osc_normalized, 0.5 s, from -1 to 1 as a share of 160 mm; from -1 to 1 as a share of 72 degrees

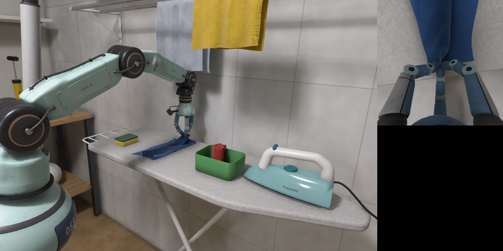R 453 492 936, 0 0 -100, -7 100 0, 0, tips 0 -11 145, 11 6 143, 0 1 144. Camera 339 -688 1329, 10 95 -29, 99 -11 1

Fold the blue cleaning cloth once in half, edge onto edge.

[-0.069, 0.157, -0.163, 0.002, -0.004, 0.102, 0.62, 0.000, 0.000, 0.000, 0.000, 0.000, 0.000, 0.000, 0.000, 0.000]
